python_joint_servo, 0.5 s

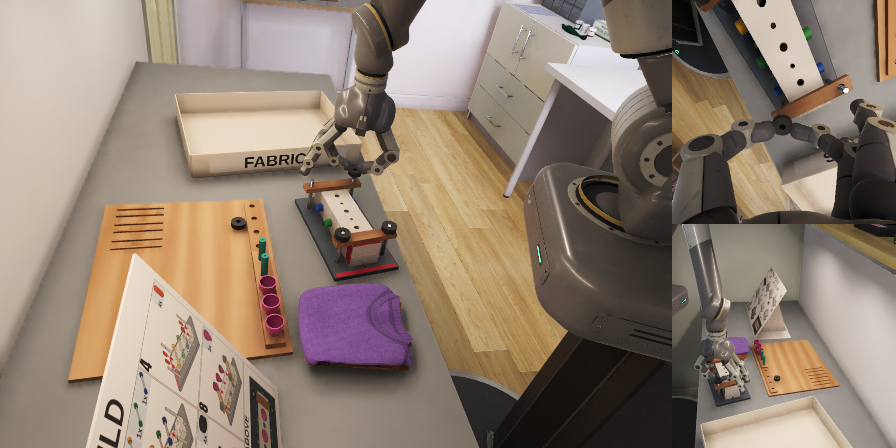R joints 12 31 -20 122 11 36 -59, 449 -225 96, -1 0 -100, 100 5 -1, 18, tips 0 -23 158, 30 95 176, 0 18 160, -30 95 176. Torso joints 773. Camera 367 574 588, 10 -77 -62, -96 -23 14
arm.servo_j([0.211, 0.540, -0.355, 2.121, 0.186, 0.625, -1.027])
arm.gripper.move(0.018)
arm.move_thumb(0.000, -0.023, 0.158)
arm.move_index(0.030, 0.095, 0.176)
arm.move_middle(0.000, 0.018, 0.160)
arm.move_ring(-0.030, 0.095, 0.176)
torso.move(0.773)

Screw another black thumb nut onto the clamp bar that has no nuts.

arm.servo_j([0.227, 0.556, -0.338, 2.126, 0.211, 0.591, -1.034])
arm.gripper.move(0.003)
arm.move_thumb(0.000, -0.016, 0.154)
arm.move_middle(0.000, 0.006, 0.155)
arm.move_ring(-0.030, 0.095, 0.177)
